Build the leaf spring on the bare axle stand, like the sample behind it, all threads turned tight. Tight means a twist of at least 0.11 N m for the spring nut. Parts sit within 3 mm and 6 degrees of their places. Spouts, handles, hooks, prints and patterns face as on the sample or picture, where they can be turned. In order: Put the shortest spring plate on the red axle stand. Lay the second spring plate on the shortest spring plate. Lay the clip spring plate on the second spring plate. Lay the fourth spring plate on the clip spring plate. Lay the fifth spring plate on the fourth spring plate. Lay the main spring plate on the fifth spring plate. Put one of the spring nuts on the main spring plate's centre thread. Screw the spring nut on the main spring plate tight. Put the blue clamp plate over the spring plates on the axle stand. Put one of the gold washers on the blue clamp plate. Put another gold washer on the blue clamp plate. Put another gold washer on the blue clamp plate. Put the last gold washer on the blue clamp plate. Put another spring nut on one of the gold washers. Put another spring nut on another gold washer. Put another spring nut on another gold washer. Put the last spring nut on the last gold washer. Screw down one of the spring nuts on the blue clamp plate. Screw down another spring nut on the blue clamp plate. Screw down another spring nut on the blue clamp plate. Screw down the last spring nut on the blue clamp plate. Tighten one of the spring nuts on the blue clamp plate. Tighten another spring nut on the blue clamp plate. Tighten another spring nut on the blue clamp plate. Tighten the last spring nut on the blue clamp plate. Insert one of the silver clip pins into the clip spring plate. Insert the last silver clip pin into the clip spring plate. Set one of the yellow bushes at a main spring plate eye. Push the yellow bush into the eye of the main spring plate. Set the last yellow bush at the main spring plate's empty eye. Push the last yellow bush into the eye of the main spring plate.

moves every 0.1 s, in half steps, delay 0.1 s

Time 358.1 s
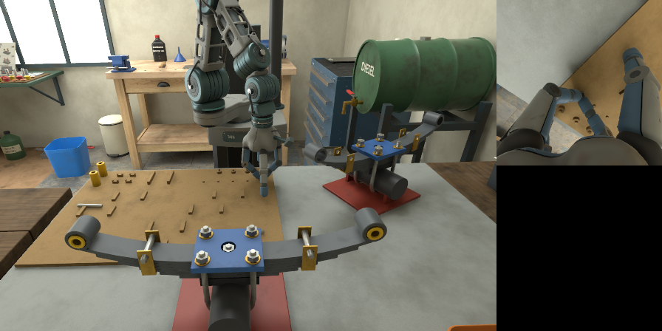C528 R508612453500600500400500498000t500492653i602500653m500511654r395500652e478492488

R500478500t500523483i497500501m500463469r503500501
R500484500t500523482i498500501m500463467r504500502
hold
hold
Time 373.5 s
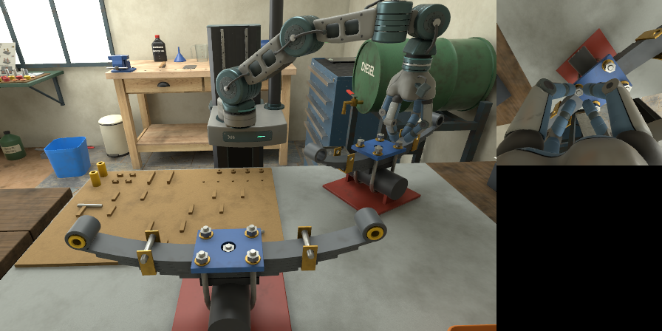C528 R597574436500600500447500585025t500478658i522500658m500522657r478500658e535517467

hold
Re499496517
Re503488519
Re506476520
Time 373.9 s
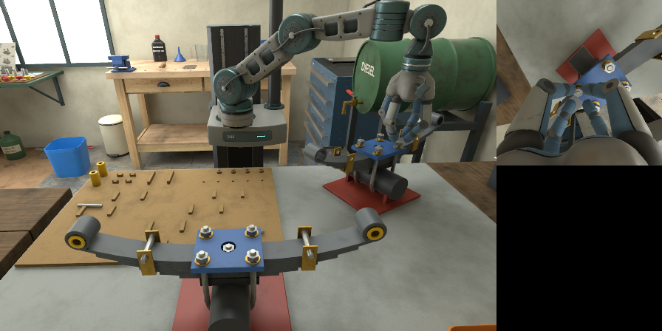C528 R597574435500600501447500585025t500478658i522500658m500522657r478500658e534516470

Re508468516
Re512462518
Re511464521
Re515468524
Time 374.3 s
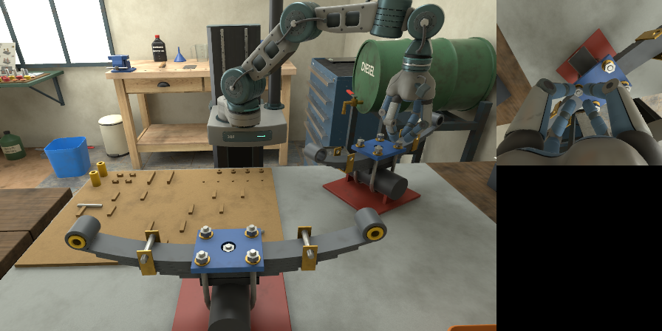C528 R597574436500600500447500585025t500478658i522500658m500522657r478500658e536508474

Re518472524
Re519478526
hold
Re509494511
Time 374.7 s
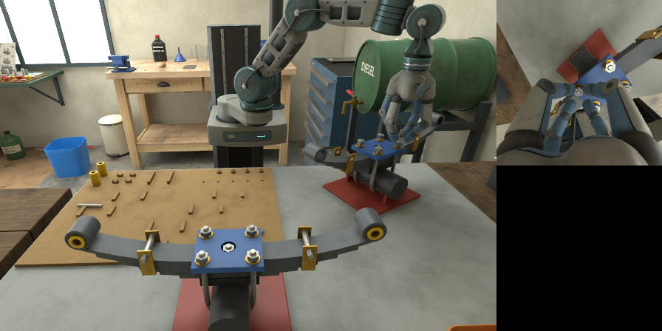C528 R597574436500600500447500585025t500478658i522500658m500522657r478500658e540503479

hold
hold
hold
hold
